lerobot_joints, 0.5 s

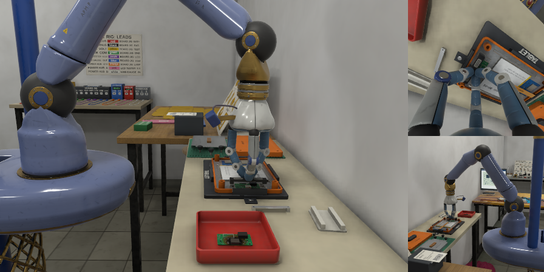R joints -8 28 -27 104 15 53 -116, 496 -101 846, -1 0 -100, 0 100 0, 1, tips 0 -13 145, 6 3 146, -6 3 146. Torso joints 425. Base. Camera 398 -673 1047, 1 98 -22, 100 -1 1
{"j1.pos": -8.1, "j2.pos": 27.5, "j3.pos": -27.0, "j4.pos": 104.0, "j5.pos": 15.2, "j6.pos": 52.7, "j7.pos": -115.9, "grip.pos": 1, "thumb_x.pos": 0.0, "thumb_y.pos": -13.2, "thumb_z.pos": 145.3, "index_x.pos": 6.0, "index_y.pos": 3.0, "index_z.pos": 146.0, "middle_x.pos": -5.6, "middle_y.pos": 2.9, "middle_z.pos": 146.2, "t1.pos": 424.9, "forward.pos": 0.0, "left.pos": 0.0, "turn_left.pos": 0.0}

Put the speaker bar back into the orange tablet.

{"j1.pos": -8.8, "j2.pos": 27.9, "j3.pos": -27.0, "j4.pos": 104.3, "j5.pos": 14.9, "j6.pos": 52.0, "j7.pos": -115.1, "grip.pos": 0, "thumb_x.pos": 0.0, "thumb_y.pos": -7.6, "thumb_z.pos": 142.6, "index_x.pos": -4.6, "index_y.pos": -2.7, "index_z.pos": 139.7, "middle_x.pos": 4.9, "middle_y.pos": -2.4, "middle_z.pos": 139.7, "t1.pos": 424.9, "forward.pos": 0.0, "left.pos": 0.0, "turn_left.pos": 0.0}
